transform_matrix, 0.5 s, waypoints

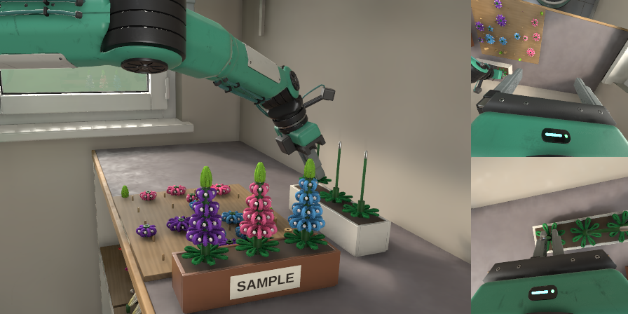R 836 -231 99, 50 -2 -86, -3 -100 1, 11. L 626 62 431, 0 0 -100, 0 100 0, 110. Base. Camera 315 -996 358, 38 89 -25, 92 -39 2
right matrix: 0.864 -0.027 0.503 0.836 -0.020 -1.000 -0.020 -0.231 0.503 0.007 -0.864 0.099; gripper: 0.011
left matrix: -1.000 0.000 -0.002 0.626 0.000 1.000 0.002 0.062 0.002 0.002 -1.000 0.431; gripper: 0.110
base: 0.000 0.000 0.000

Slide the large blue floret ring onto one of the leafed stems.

right matrix: 0.865 -0.027 0.502 0.836 -0.020 -1.000 -0.020 -0.231 0.502 0.007 -0.865 0.088; gripper: 0.024
